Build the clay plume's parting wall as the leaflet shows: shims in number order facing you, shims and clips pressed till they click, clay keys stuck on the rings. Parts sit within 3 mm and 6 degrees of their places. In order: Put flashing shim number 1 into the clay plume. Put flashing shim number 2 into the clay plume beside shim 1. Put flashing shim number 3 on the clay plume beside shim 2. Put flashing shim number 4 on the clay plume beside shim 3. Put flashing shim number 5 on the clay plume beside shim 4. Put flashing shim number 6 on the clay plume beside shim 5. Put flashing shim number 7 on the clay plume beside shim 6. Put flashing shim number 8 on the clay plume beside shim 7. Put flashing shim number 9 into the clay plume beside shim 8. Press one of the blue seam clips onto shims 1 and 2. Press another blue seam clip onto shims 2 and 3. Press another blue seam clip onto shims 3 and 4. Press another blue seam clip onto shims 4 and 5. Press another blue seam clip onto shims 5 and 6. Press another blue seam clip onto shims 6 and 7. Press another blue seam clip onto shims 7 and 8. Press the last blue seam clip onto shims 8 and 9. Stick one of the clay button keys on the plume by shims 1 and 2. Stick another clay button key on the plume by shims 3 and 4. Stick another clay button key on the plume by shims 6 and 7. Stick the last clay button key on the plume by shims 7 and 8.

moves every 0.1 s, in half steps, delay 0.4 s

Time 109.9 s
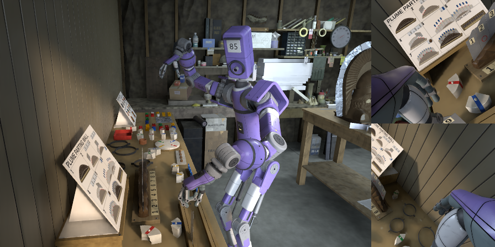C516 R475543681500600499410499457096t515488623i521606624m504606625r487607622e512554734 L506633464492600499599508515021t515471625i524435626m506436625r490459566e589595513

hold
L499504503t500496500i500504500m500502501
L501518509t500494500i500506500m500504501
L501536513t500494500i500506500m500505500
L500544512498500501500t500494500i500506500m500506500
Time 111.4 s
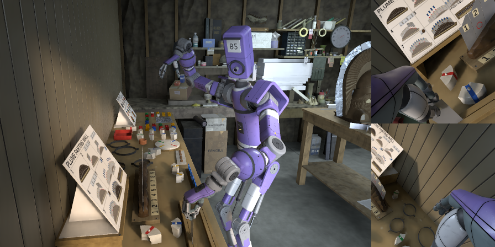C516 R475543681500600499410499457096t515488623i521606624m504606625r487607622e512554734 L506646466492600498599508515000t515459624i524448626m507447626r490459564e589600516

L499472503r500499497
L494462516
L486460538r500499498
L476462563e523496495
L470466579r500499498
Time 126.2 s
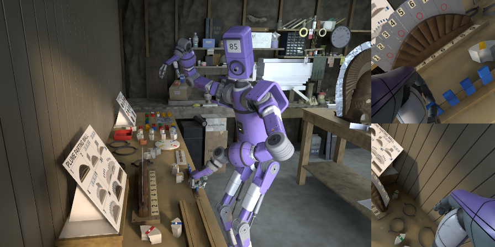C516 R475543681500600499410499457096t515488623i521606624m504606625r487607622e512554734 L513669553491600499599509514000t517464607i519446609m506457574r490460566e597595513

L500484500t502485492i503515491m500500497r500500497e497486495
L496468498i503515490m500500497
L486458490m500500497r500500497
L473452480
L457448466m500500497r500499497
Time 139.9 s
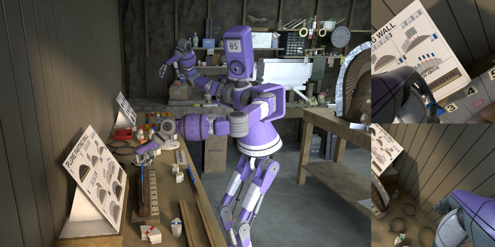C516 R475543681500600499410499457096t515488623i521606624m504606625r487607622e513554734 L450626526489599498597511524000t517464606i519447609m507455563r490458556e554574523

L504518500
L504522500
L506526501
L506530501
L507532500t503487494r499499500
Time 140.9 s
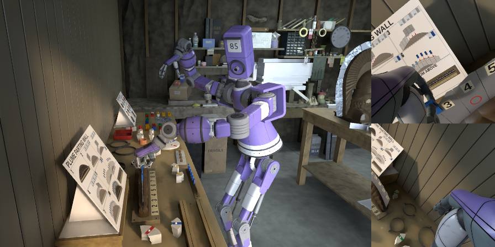C516 R475543681500600499410499457096t515488623i521606624m504606625r487607622e513554734 L451629526487599498596513523000t517462604i519446608m507455563r490458556e554576523

hold
R500500500
hold
L502500499t502490495i502512492
L502498499501500497500t501497499i501504498
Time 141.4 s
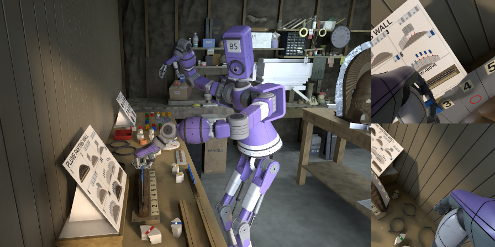C516 R475543681500600499410499457096t515488623i521606624m504606625r487607622e513554734 L451630526488599497596512523000t517463605i519446609m507455563r489457556e554577523

Lt500501500i500499500
L502496499500500500500t500502500
L503490501t500503500i500498500
L503472501t500503500i500498500
L510458508t500506502i499492499m500501502r500501502
L532462527t500508502i499489498m500501506r500501505
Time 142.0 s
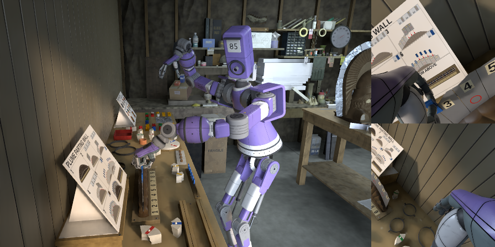C516 R474543681500600499410499457096t515488623i521606624m504606625r487607622e513554734 L451630526489599497597511524000t517463605i520446610m507455563r489457556e554576523

L554476543502502499500t500505501i498493498r500501505
L568506554501504497500t500501500i499498499m500500506r501501505e548496471
L574532559501504497500m500500505r501501505e544508476
L574548559501504497500i500501500m500500504r500501504e543520482
L570554557501506497500e537524488
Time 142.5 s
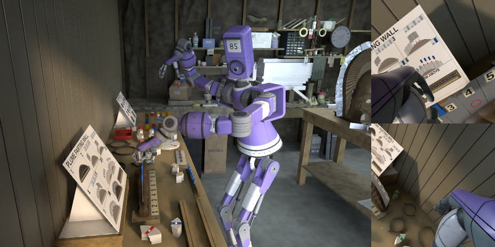C516 R474543681500600499410499457096t515488623i521606624m504606625r487607622e513554734 L454622529488599497596512524008t517470607i518437609m507457566r489458558e557573520

L569558555501506497500e532526491
L568558554502504496500m500500501
L568556554502504496500
L566554555501504497500
L569556555501504497500
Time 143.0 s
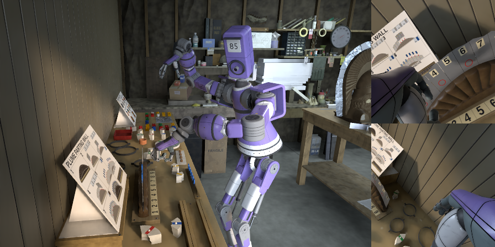C516 R475543681500600499410499457096t515488623i521606624m504606625r487607622e513554734 L474629544489599497597511520010t517471607i517435608m507457573r490459565e569576514

L567556552501504497500e518532502
L567562552e516534506
L561560546500502500500
L555558541
L546554530
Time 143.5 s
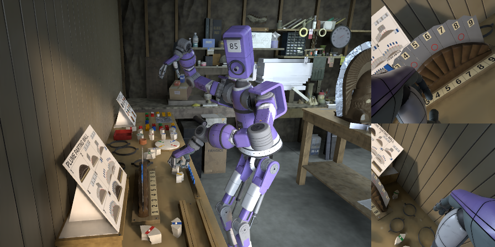C516 R475543681500600499410499457096t515488623i521606624m504606625r487607622e513554734 L493645559491600499598509516010t517471607i517435608m507457574r490459566e577586513

L530542521
L517530511
L509518503
hold
hold
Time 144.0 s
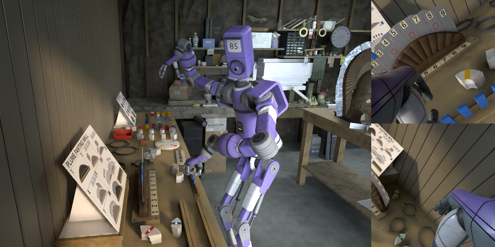C516 R475543681500600499410499457096t515488623i521606624m504606625r487607622e513554734 L509661570492600499599508515010t517471607i517435608m507457574r490459566e582596516

L500502500t501500500i500501500
L499508498t501495500i501505500
L497516499
L498520501i501505500
L500518500i501505500e496502500
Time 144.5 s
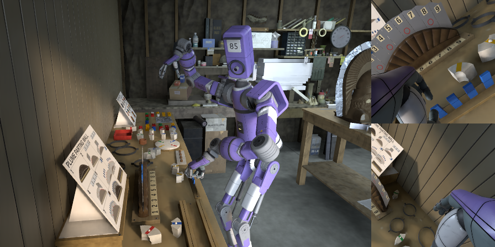C516 R475543681500600499410499457096t515488623i521606624m504606625r487607622e513554734 L511665572492600499599508515010t517471607i517435608m507457574r490459566e583599517

Li500505500
Lt500498500i500505500
L500500500t499497500i500505500
Lt500497500i501505500
Lt500499498i500502498
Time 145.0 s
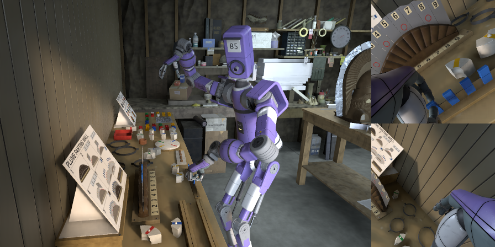C516 R475544681500600499410499457096t515488623i521606624m504606625r487607622e513554734 L511669572492600499599508515001t518466607i519442608m507457574r490459566e583600517

Lt501493495i502507495m500500498r500500498
Lt502487492i503512491m500500497r500500497
L501498502t502486492i503513491m500500497
L501486502t501485492i502514491m500500497r500500497
L499470498t502485492m500500497r500500497
L487456492i503515490m500500497
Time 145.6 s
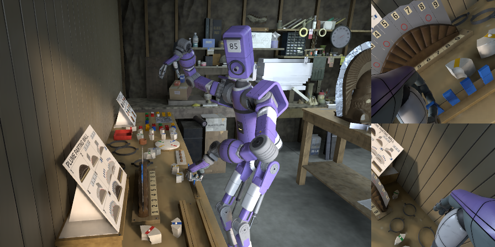C516 R474543681500600499410499457096t515488623i521606624m504606625r487607622e513554734 L511669571492600499599508515000t518464606i519447608m507457574r490459565e582600517

L475448483m500500497r500499497
L458442472
L445438467m500500497r500499497e480454487
L436432460e475450490
L433432455e476454492
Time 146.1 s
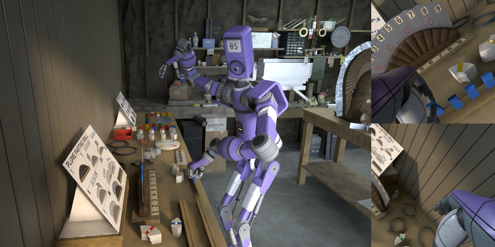C516 R475543681500600499410499457096t515488623i521606624m504606625r487607622e513554734 L510663571492600499599508515000t517463606i519447608m507457569r490459560e582597516

L430432455m500499498r500499499e475456495
L431436456e473460499
L430432455e472460501
L431434456e470464505
L428436456e466466510
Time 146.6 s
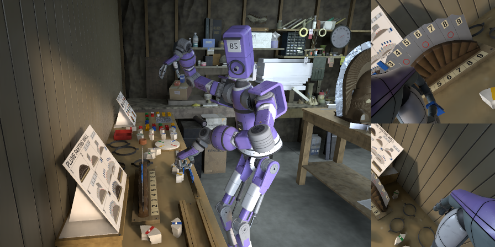C516 R475543681500600499410499457096t515488623i521606624m504606625r487607622e513554734 L494645561492600499599508515000t517463606i519447608m507457565r490458557e577585513

L427440457e461468513
L420444457e454472518
L419454460e450478525
L423466466
L430478474
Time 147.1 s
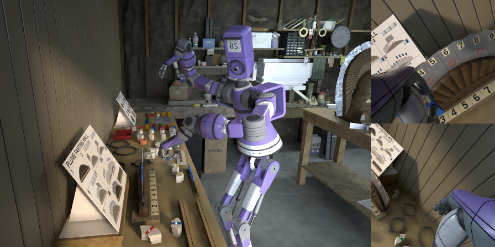C516 R475543681500600499410499457096t515488623i521606624m504606625r487607622e513554734 L475628549492600499599508514000t517463606i519447608m507456563r490457556e568575514

L447494484
L460500490
L480502494
L494502499
hold
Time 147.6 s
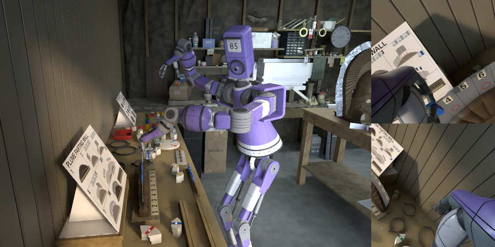C516 R474543681500600499410499457096t515488623i521606624m504606625r487607622e513554734 L454617539493600499599507514000t517463606i519447608m507456563r490457556e554570522

hold
Lt504486492i503515489m500499499
L502506499499494503500
L502510499499488506500
L500510500497488507500
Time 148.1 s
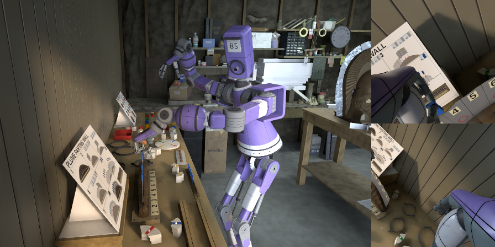C516 R475543681500600499410499457096t515488623i521606624m504606625r487607622e513554734 L449617538492600499599508514000t517463606i519447608m507456563r490457556e550570525

L501510502498492504500
L501510502498494501500
L500510500
L500514500
L500518500
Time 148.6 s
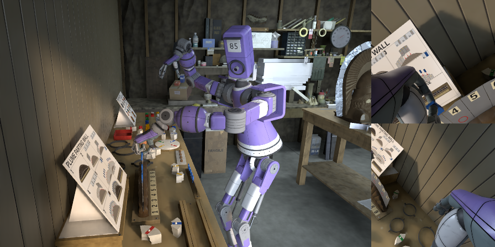C516 R475543681500600499410499457096t515488623i521606624m504606625r487607622e513554734 L449618538489599497597512521000t518463606i519447608m507455562r490457556e551571525

L500522500
L500524500
L500528500
L500528500e500504500
L503528501
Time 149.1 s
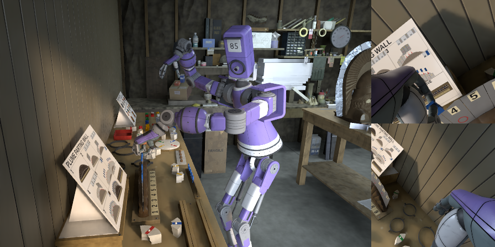C516 R475543681500600499410499457096t515488623i521606624m504606625r487607622e513554734 L449619538487599496596513523000t518464606i519447608m507455562r490457556e551572525

L503532501t500485492i503514492
L497502499
R496502498 L497500499501500497500
hold
L500504500
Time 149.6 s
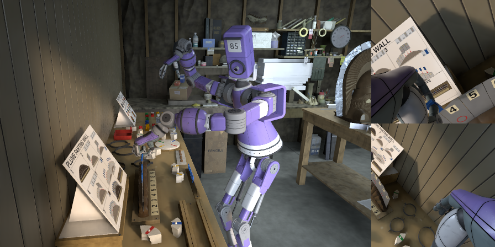C516 R475543681500600499410499457096t515488623i521606624m504606625r487607622e513554734 L449621538487599496596514523000t520464605i519447607m507455562r490457556e551572525

hold
hold
L500500500
L500496500499502498500
L499496498500510496500
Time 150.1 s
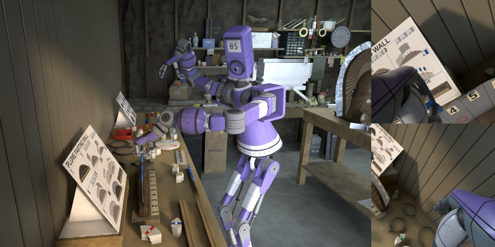C516 R475544681500600499410499457096t515488623i521606624m504606625r487607622e513554734 L448620538488599497596513523000t519464606i519447608m507455562r490457556e550572525

L497496499498520494500
L498496501498524494500
L500496500498520494500
L499498498500512496500
L500500500
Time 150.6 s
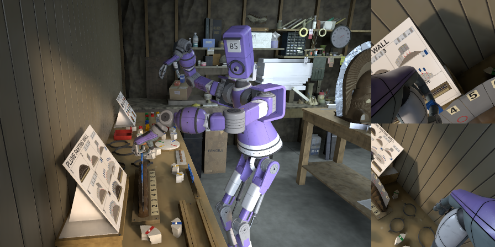C516 R475544681500600499410499457096t515488623i521606624m504606625r487607622e513554734 L448620538489599496597511520000t519464606i519448608m507455562r490457556e550571525

hold
hold
hold
hold
L500504500
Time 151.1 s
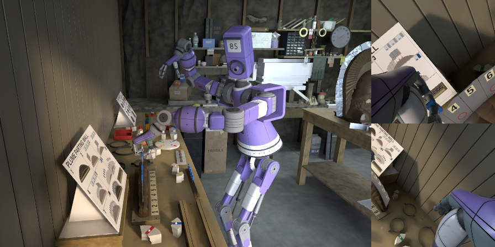C516 R475544681500600499410499457096t515488623i521606624m504606625r487607622e513554734 L448619538493600497600507506000t519464606i519448608m507455562r490457556e549571526

L501506502497498499500
L501510502496496498500
L498510501
L500510500
L500510500
L500508500
L500504500
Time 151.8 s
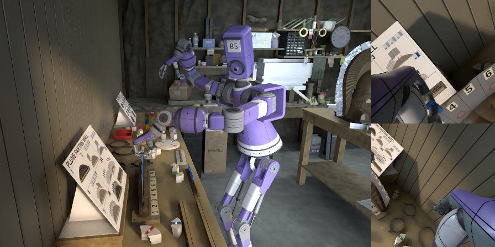C516 R475544681500600499410499457096t515488623i521606624m504606625r487607622e513554734 L449620538494600495600506507000t519464606i519448608m507455562r490457556e549571526

hold
hold
L500504500
L500508500
L500510500
